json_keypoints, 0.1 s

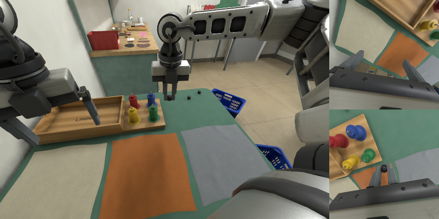R 426 -225 146, 0 0 -100, -41 -91 0, 17. L 370 70 195, 0 0 -100, 0 -100 0, 110. Base. Head -28 42. Camera 114 -39 409, 66 -35 -67, -47 -88 0
{"right": {"points": [426.6, -224.2, 265.6, 434.2, -207.7, 145.5, 418.8, -241.4, 145.6]}, "left": {"points": [369.8, 69.8, 315.0, 369.9, 4.8, 195.0, 370.1, 134.8, 195.0]}, "base": [0.0, 0.0, 0.000], "head": [-0.488, 0.734]}

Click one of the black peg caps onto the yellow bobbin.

{"right": {"points": [446.6, -185.7, 265.6, 451.2, -176.5, 145.6, 442.8, -194.9, 145.5]}, "left": {"points": [369.8, 69.8, 315.0, 369.8, 4.8, 195.1, 370.1, 134.8, 195.0]}, "head": [-0.485, 0.737]}
